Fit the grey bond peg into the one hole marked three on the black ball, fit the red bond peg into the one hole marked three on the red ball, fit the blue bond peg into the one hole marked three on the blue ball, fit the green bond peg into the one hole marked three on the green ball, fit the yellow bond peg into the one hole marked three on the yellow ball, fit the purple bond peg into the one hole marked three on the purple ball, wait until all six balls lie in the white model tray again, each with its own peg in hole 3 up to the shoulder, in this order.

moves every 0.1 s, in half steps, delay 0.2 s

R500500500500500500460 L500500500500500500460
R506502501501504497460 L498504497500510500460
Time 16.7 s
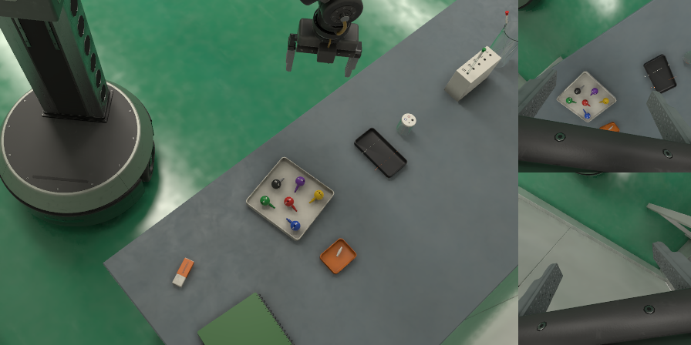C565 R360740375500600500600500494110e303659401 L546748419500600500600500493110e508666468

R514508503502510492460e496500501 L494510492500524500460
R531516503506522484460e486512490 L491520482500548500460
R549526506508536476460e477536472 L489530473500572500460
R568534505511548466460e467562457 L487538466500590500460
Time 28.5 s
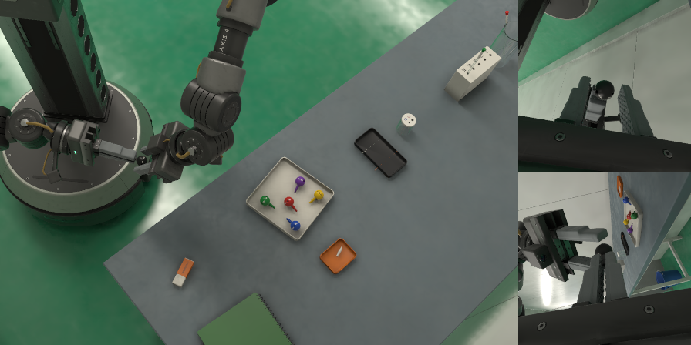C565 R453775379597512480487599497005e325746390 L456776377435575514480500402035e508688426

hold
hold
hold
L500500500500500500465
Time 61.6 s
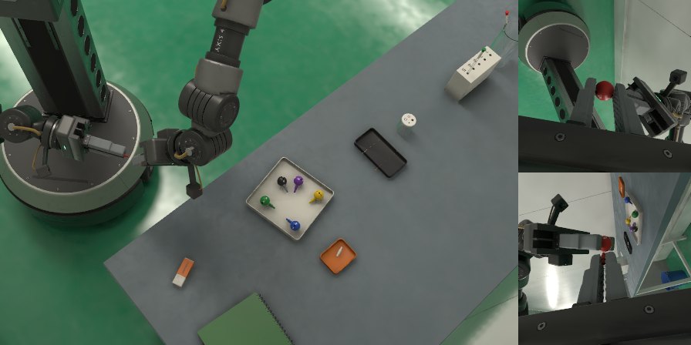C565 R447774381597510477491600502005e317772401 L456777377437576515423440478022e506685425

L498500501430584518500
R502500499 L498500501428586519500
R504500499 L500498500430586518500
R506500498 L500500500429586516500
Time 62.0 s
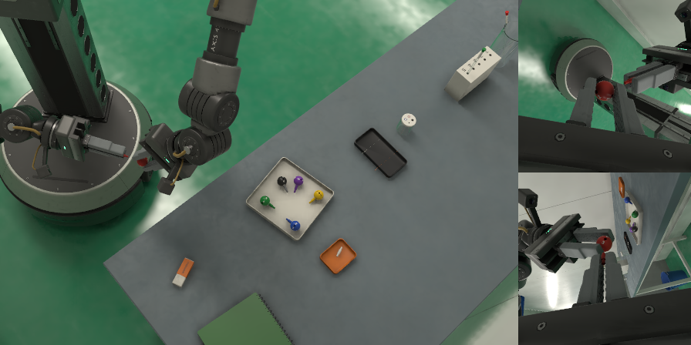C565 R447774381597510477491600502005e317772401 L456777377437576515440440552022e503681423

R506500498 L500500500429586516500
R506500498 L498500501432582517500
R506500501 L498498501444568513500
R504500499 L500498500459550511500
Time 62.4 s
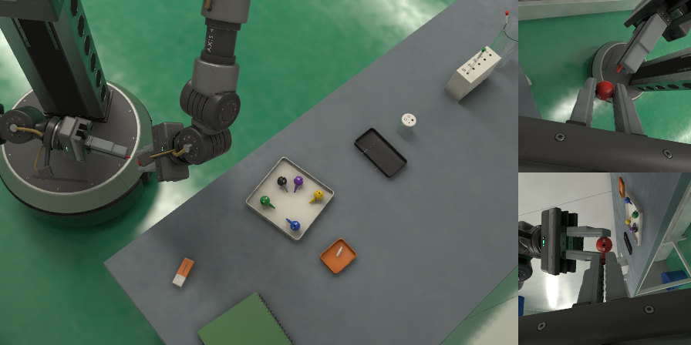C565 R449775380597510478491600502005e318772401 L456777377437577515492475597022e500677421

L500498500477528506500
hold
hold
hold
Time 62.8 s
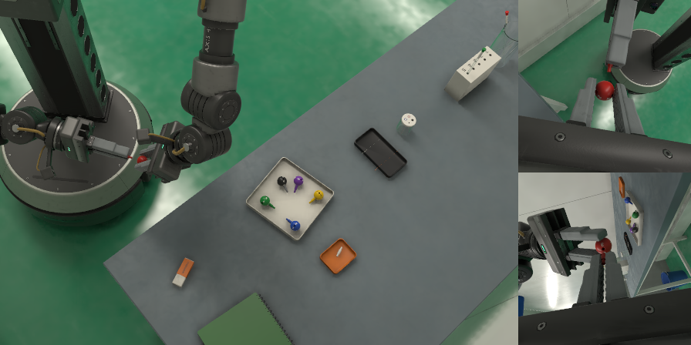C565 R449775380597510478491600502005e319772401 L456776377437576515523500597022e497675419

R502500499 L500500500
R506500498
R509500496
R512500497
R512500497
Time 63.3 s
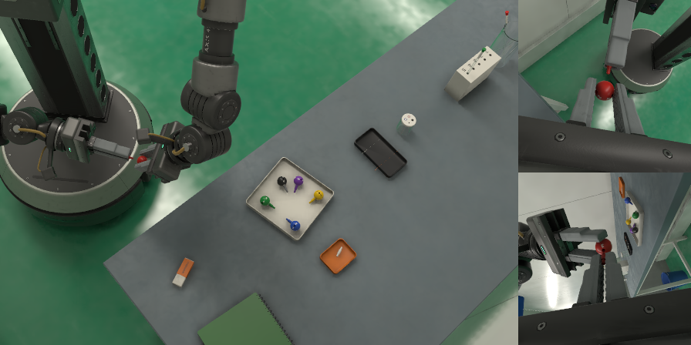C565 R451775380597510478491600502005e320772401 L456776377437576515523500597022e497675419

R511500498
R509500499
R508500497
R506500498
